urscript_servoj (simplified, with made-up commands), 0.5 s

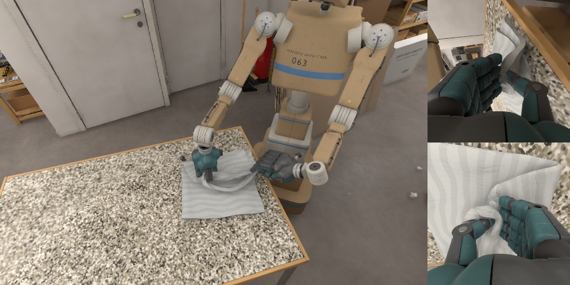R joints 38 21 61 21 -97 149, 614 -342 47, 2 1 -100, -85 -53 -2, 2, tips 0 -17 178, 43 11 183, 14 11 183, -14 11 183, -43 11 183. L joints 39 -3 53 63 -91 -96, 530 -108 111, -22 -86 -46, 18 42 -89, 1, tips 0 24 180, 43 -3 184, 14 -3 184, -14 -3 184, -43 -3 184. Torso joints 547. Camera 1260 -39 1049, -63 -25 -74, -35 94 -3
right: servoj([0.6579, 0.3612, 1.0708, 0.3611, -1.6911, 2.5998])
right: rq_move(252)
right: set_thumb([0.000, -0.017, 0.178])
right: set_index([0.043, 0.011, 0.183])
right: set_middle([0.014, 0.011, 0.183])
right: set_ring([-0.014, 0.011, 0.183])
right: set_little([-0.043, 0.011, 0.183])
left: servoj([0.6728, -0.0600, 0.9221, 1.1052, -1.5847, -1.6807])
left: rq_move(253)
left: set_thumb([0.000, 0.024, 0.180])
left: set_index([0.043, -0.003, 0.184])
left: set_middle([0.014, -0.003, 0.184])
left: set_ring([-0.014, -0.003, 0.184])
left: set_little([-0.043, -0.003, 0.184])
set_torso([0.547])

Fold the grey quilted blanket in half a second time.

right: servoj([0.5580, 0.3775, 1.2268, 0.3660, -1.7761, 2.6178])
right: rq_move(255)
right: set_thumb([0.000, -0.014, 0.177])
right: set_index([0.043, 0.009, 0.182])
right: set_middle([0.014, 0.009, 0.182])
right: set_ring([-0.014, 0.009, 0.182])
right: set_little([-0.043, 0.009, 0.182])
left: servoj([0.5806, -0.1018, 1.0549, 1.0563, -1.6148, -1.6414])
left: rq_move(255)
left: set_thumb([0.000, 0.021, 0.179])
left: set_index([0.043, -0.002, 0.183])
left: set_middle([0.014, -0.002, 0.183])
left: set_ring([-0.014, -0.002, 0.183])
left: set_little([-0.043, -0.002, 0.183])
